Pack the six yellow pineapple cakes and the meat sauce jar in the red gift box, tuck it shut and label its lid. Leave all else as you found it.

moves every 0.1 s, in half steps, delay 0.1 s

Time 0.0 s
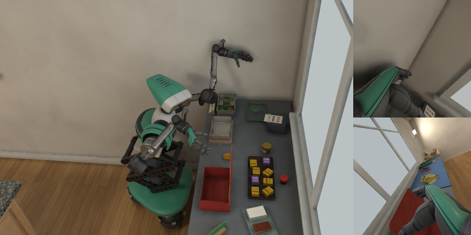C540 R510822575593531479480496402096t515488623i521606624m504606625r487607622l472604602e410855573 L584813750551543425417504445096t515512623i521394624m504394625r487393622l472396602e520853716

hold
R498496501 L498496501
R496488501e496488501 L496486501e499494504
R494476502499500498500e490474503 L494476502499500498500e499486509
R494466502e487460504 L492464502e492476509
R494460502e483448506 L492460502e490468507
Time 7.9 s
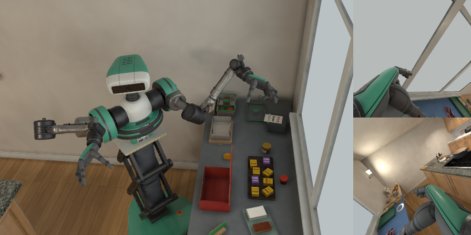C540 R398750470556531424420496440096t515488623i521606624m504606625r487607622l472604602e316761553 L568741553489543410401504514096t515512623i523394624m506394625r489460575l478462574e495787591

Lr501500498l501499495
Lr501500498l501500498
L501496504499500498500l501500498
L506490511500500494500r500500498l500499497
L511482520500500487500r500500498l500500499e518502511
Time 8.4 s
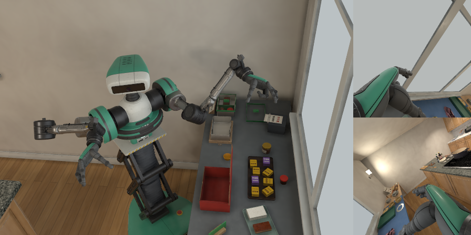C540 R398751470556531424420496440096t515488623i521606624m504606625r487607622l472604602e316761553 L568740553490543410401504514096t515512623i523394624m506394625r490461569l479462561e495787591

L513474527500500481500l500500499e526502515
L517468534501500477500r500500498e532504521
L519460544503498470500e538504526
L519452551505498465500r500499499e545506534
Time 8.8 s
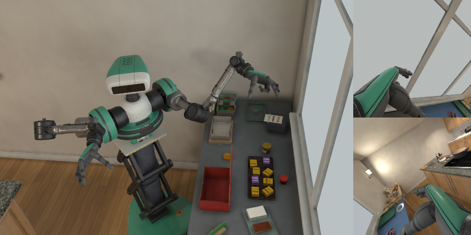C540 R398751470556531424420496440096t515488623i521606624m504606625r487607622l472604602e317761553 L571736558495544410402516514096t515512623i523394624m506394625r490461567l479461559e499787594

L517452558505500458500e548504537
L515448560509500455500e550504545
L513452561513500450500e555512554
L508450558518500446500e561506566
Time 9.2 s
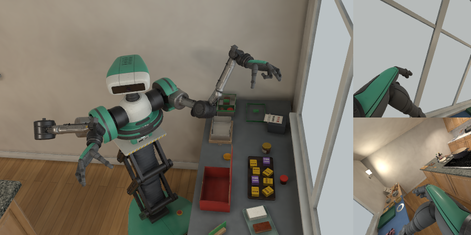C540 R398751470556531424420496440096t515488623i521606624m504606625r487607622l472604602e316761553 L576725570511549413412545514096t515512623i523394624m506394625r490460566l479461559e512788604

L504460558524500444500e559510571
L501466554528500445500e554510577
L499476549532502443500e553508586
L497486543538504443500e550506595
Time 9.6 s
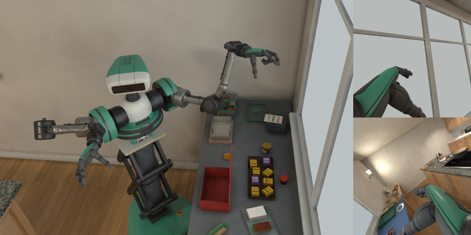C540 R398750470556531424420496440096t515488623i521606624m504606625r487607622l472604602e316761553 L577718582532555423435572525096t515512623i523394624m506394625r490460566l479461559e523789619

L497504537543506446500e543510600
L502516533547508451500e534510607
L505530530548510455500e528506613
L510550532552510460500e520508613
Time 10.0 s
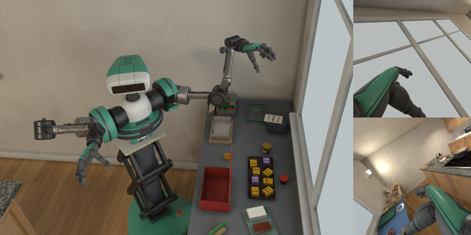C540 R398750470556531424420496440096t515488623i521606624m504606625r487607622l472604602e316761553 L578718589549561438462579547096t515512623i523394624m506394625r490460566l479461559e530790635

L515566533552512466500e511506618
L519572538553514475500e501500620
L521586546551516481500e492500618
Re502498499 L524594555549516488500e482498613
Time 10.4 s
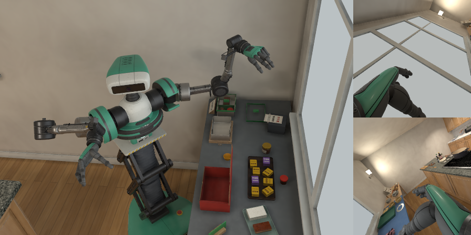C540 R398750470556531424420496440096t515488623i521606624m504606625r487607622l472604602e316761553 L582733597562567459487560579096t515512623i523394624m506394625r490460566l479461559e532791664

L524598562544516494500e471496610
L523600570538514500500e465494606
L519598578533514504500e458494598
L514594584528512508500e454490591
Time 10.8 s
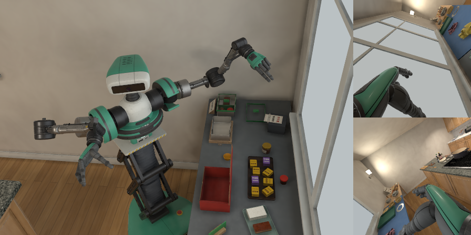C540 R398750470556531424420496440096t515488623i521606624m504606625r487607622l472604602e316761553 L587753610561575474498534594096t515512623i523394624m506394625r490460566l479461559e525790686

L509590587523512512500e449490584
L504584589517510513500e450490573
L499574589513506513500
L496566585509504514500
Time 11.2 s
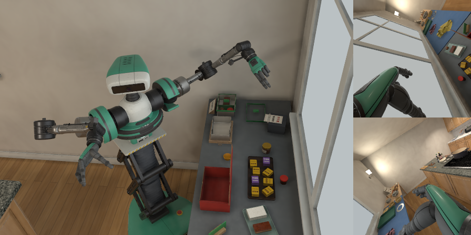C540 R398750470556531424420496440096t515488623i521606624m504606625r487607622l472604602e316761553 L588772628554582482503520598096t515512623i523394624m506394625r490460566l479461559e515788702

L494558580504502513500
L492550574502500512500e451488543
L490540566501500510500e452486539
L489534558501500508500e459488530
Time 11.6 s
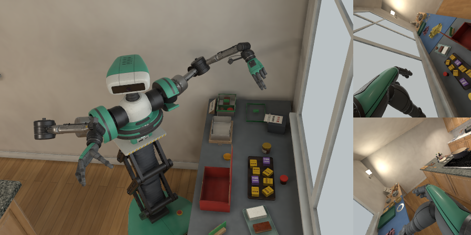C540 R398751470556531424420496440096t515488623i521606624m504606625r487607622l472604602e316761553 L587784644547587483503517598096t515512623i523394624m506394625r490460566l479461559e505786711

L491524549498498507500e468492523
L493522538497498505500e474496517
L494512527e481496512
L497508516499500503500
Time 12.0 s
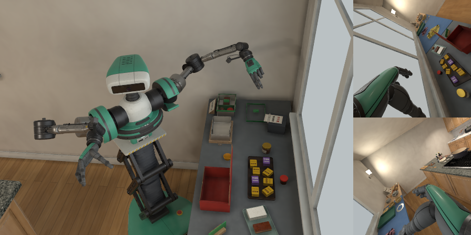C540 R398750470556531424420496440096t515488623i521606624m504606625r487607622l472604602e316761553 L585788653544588483502519598096t515512623i523394624m506394625r490460566l479461559e500785715

hold
hold
hold
hold
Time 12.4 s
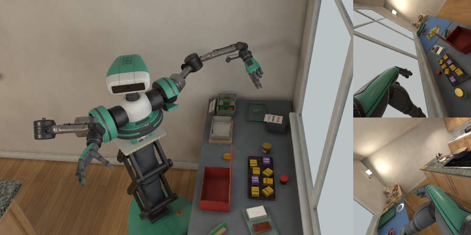C540 R398750470556531424420496440096t515488623i521606624m504606625r487607622l472604602e316761553 L585790655543589482502519598096t515512623i523394624m506394625r490460566l479461559e499785716

hold
L500500500
Le510520497
Le518536492
Le518538492
Le518536490
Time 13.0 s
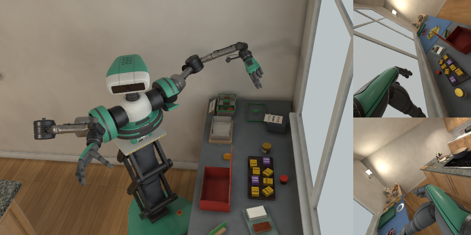C540 R398750470556531424420496440096t515488623i521606624m504606625r487607622l472604602e316761553 L585789655543588482502519598096t515512623i523394624m506394625r490460566l479461559e500789715

Le516532491
L498504501e517534488
Le519528488
Re502504499 L500504500t500499500i500503501m500501500e518530486
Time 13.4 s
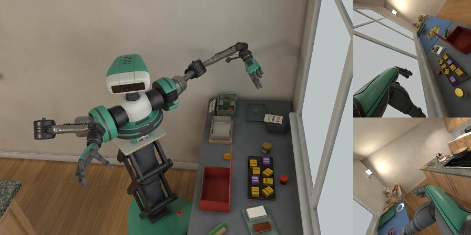C540 R398750470556531423420496440096t515488623i521606624m504606625r487607622l472604602e316760553 L585789655543588482502520598096t515512623i523394624m506394625r490460566l479461559e504795713

L507516496501500502500t500494501i500508501m500507500e513524487
L518544490499500504500t500488501m500512500
L537570484500502513500t500493501i501505500m500511500
L553586476498502520500t500495500i501505500m500505500
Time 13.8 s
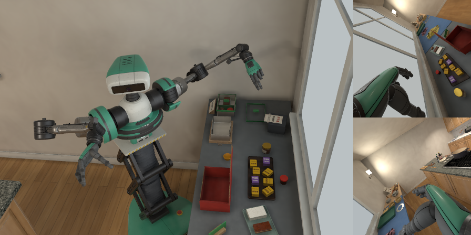C540 R398750470556531424420496440096t515488623i521606624m504606625r487607622l472604602e316761553 L587795653541589482501519598085t515503624i523402625m506403625r490460566l479461559e507800710

L562588457496506527500t500499500i500502500
L562582438495510529500t500487501i499506501m500506500r500500498l500500499
L551576423494514527500t500498500i500501500m500501500r499500500l500500501
L539578418494518521500l500500501
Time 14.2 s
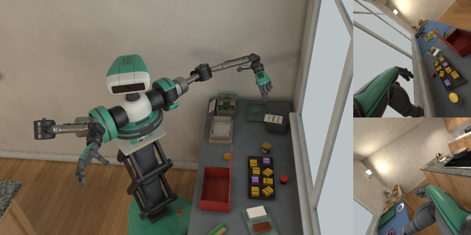C540 R398750470556531424420496440096t515488623i521606624m504606625r487607622l472604602e316761553 L598812644522595478503522597072t515496625i523408626m506409625r490460565l479461559e518796699

L526588431493520511500r500500501
L518600452492520502500
L513612481492516494500t500501500
L510618499493512485500
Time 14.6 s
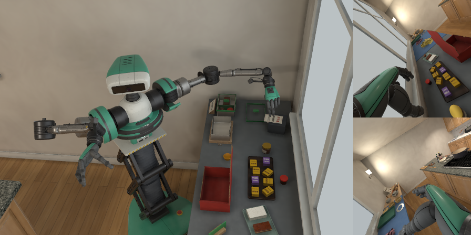C540 R398751469556531424420496440096t515488623i521606624m504606625r487607622l472604602e316761553 L603831630512595471515527595077t515499624i524407625m506407625r490460566l479461560e525795688

L511620507498506480500
L512618505501500477500
L509592501500496481500
L504554501501494489500
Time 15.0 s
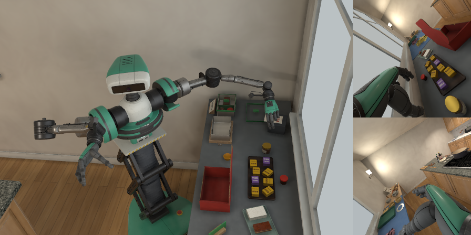C540 R398750470556531424420496440096t515488623i521606624m504606625r487607622l472604602e316761553 L605852631521592468521527594077t515500624i524407625m506407625r490460566l479461560e525798687

L500524500502494493500
L500516500503494495500
L500518500501496496500
L500518500501496496500
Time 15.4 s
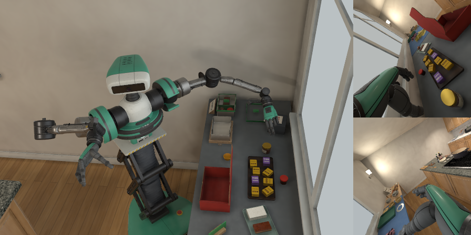C540 R398750470556531424420496440096t515488623i521606624m504606625r487607622l472604602e316761553 L606861631528591470519525595077t515500624i524407625m506407625r490460566l479461560e524798689

L501518497503494495500
L499516498503494495500
L499518498501494496500
L499520498501496496500
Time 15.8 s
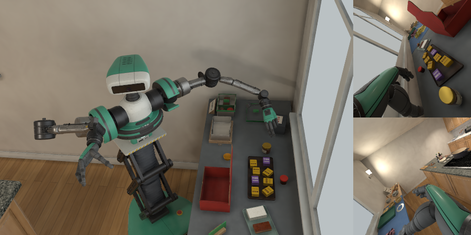C540 R398750470556531424420496440096t515488623i521606624m504606625r487607622l472604602e316761553 L606865630532591472516524596077t515500624i524407625m506407625r490460566l479461560e523798690

L499520498501496496500
L494532500503492495500
L478562505506480492500e481508531
Re498490501 L468574506507474489500e468524544
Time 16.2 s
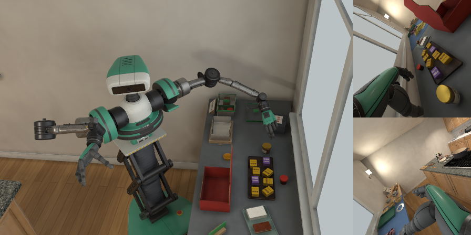C540 R398751470556532424420496440096t515488623i521606624m504606625r487607622l472604602e317762553 L606871631536590476512521597077t515499624i524407625m506407625r490460566l479461560e522800693

L468578504504478492500e473526532
L469578502503486497500e486528515
L482544497502494499500e495514504
hold
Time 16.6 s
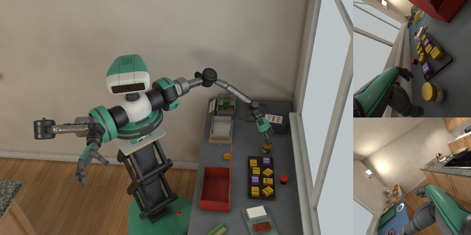C540 R398751470556531424420496440096t515488623i521606624m504606625r487607622l472604602e316761553 L601882632543589482501519598077t515499624i524407625m506407625r490460566l479461560e519803697

hold
hold
hold
hold
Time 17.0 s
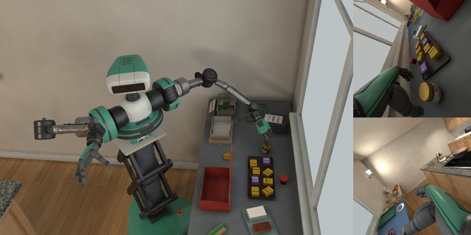C540 R398751470556531424420496440096t515488623i521606624m504606625r487607622l472604602e316761553 L601884632543589483501518598077t515499624i524407625m506407625r490460566l479461560e519803697

hold
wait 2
L501498502
L503496501
L503494501501500497500
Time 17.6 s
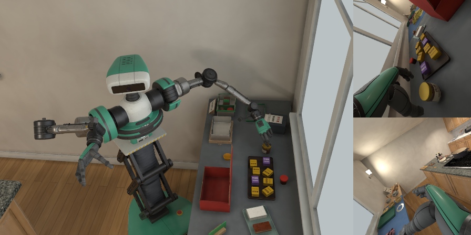C540 R398750470556531424420496440096t515488623i521606624m504606625r487607622l472604602e316761553 L601883632543589483501518598077t515500624i524407625m506407625r490460566l479461560e519803697

L504490501
L506488500501502497500e502490499
L508486499501502497500e505486496
L508486498503502497500e505488496
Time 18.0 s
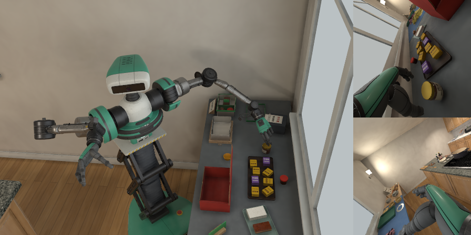C540 R398751470556531424420496440096t515488623i521606624m504606625r487607622l472604602e316761553 L602881632544588484502517598077t515499624i524407625m506407625r490460566l479461560e519802697

L509484495503502497500e505488496
L510482493503502497500
L510482491503502497500
L509482489503504497500
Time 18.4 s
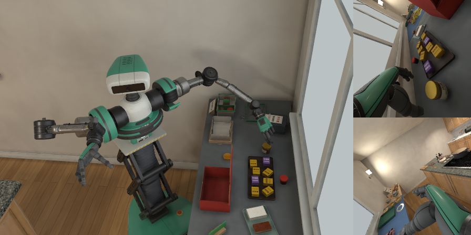C540 R398750470556531424420496440096t515488623i521606624m504606625r487607622l472604602e316761553 L604878631546588485504515599077t515499624i524407625m506407625r490460566l479461560e520800696

L508482487503506497500e508492491
L507482483e510490491
L504484480502504499500e509490489
L503488478504506499500e509494489
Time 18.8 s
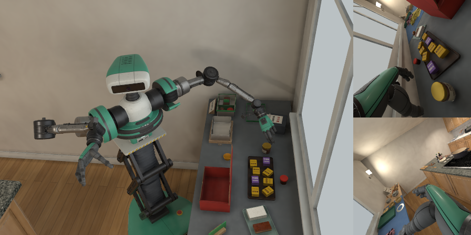C540 R398750470556531424420496440096t515488623i521606624m504606625r487607622l472604602e316760553 L605875627547587485507513599077t515499624i524407625m506407625r490460566l479461560e521799694

L502488474e509496489
L500494473502506499500
L497496472500506500500
L495498472500506500500
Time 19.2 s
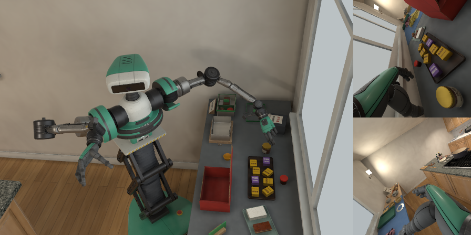C540 R398750470556531424420496440096t515488623i521606624m504606625r487607622l472604602e316760553 L605873622547587484511512599077t515499624i524407625m506407625r490460566l479461560e523798691

L493500473501504502500e507506489
L493504473499504503500e505510488
L492508475499504503500e506506487
L491510480499504504500e506502487
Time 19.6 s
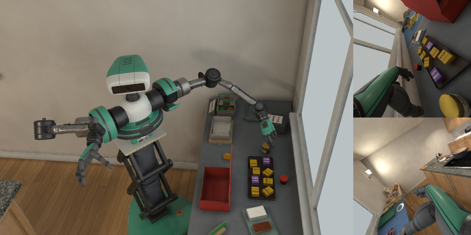C540 R398751470556531424420496440096t515488623i521606624m504606625r487607622l472604602e317761553 L604874617545588483514512598077t515499624i524407625m506407625r490460566l479461560e524799689

L490510482499502504500e506500487
L489514487497502505500e505504490
L491512492497500505500e504502492
L491516499497498505500e503504495
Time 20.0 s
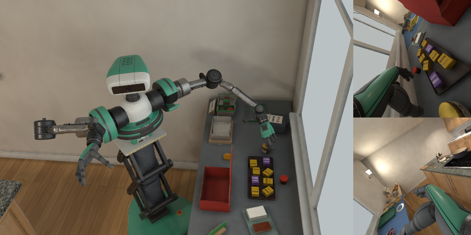C540 R398751470556531424420496440096t515488623i521606624m504606625r487607622l472604602e317761553 L602877614542589481515514598077t515499624i524407625m506407625r490460566l479461560e525800686

L492516502499496504500e501504497
L494516506499496504500e499504498
L497514511499496504500e498504501
L499512517497496505500e499504503
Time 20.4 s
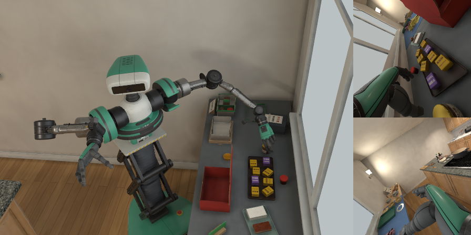C540 R398750470556531424420496440096t515488623i521606624m504606625r487607622l472604602e317761553 L601879615539590482512515598077t515499624i524407625m506407625r490460566l479461560e525800686

L499512521499494504500e497504505
L501510523499494503500e496500508
L502508525499494503500e494502508
L503508528501494502500e495504510
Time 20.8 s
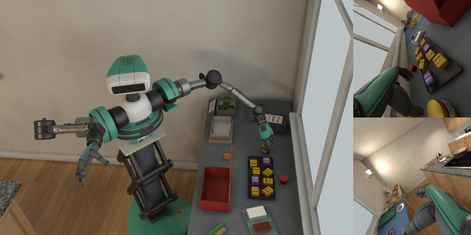C540 R398750470556531424420496440096t515488623i521606624m504606625r487607622l472604602e317761553 L601882618538591482508516598077t515499624i524407625m506407625r490460566l479461560e525801687

L504508530501494502500e495500510
L505504528501494502500e496500508
Re500496500 L502504527501494502500e469564533
L504502524501494502500e469566533
